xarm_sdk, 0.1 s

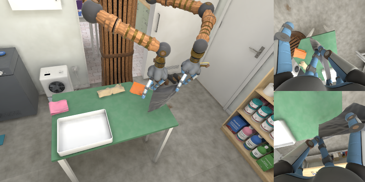R 760 23 1160, 0 0 -100, 86 50 0, 0, tips 0 -10 184, 116 0 177, 2 3 181, -115 0 177. L 761 270 1160, 0 0 -100, 87 50 0, 0, tips 0 6 182, 115 0 177, -2 -8 183, -115 0 177. Base. Camera 1398 -402 1860, -64 30 -70, 34 94 9
right.set_servo_cartesian([760.0, 23.1, 1159.9, -180.0, 0.3, 120.1])
right.set_gripper_position(0)
right.move_thumb(0.0, -10.5, 183.6)
right.move_index(115.9, 0.0, 176.8)
right.move_middle(2.2, 3.1, 180.5)
right.move_ring(-115.2, 0.1, 177.0)
left.set_servo_cartesian([761.3, 270.0, 1159.7, -179.8, 0.0, 119.9])
left.set_gripper_position(0)
left.move_thumb(0.0, 6.0, 181.9)
left.move_index(115.4, 0.2, 177.3)
left.move_middle(-1.6, -8.2, 183.0)
left.move_ring(-115.1, -0.3, 177.0)
base.move(0.0, 0.0, 0.0)

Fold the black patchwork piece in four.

right.set_servo_cartesian([761.3, 23.2, 1157.9, -179.9, 0.4, 120.0])
right.move_thumb(0.0, 14.2, 168.9)
right.move_index(116.2, 0.0, 176.7)
right.move_middle(0.2, -22.7, 164.0)
right.move_ring(-115.8, 0.1, 176.9)
left.set_servo_cartesian([762.5, 270.1, 1158.0, -179.9, -0.2, 120.1])
left.move_thumb(0.0, -14.5, 170.4)
left.move_index(115.2, 0.2, 177.5)
left.move_middle(0.2, 22.7, 164.7)
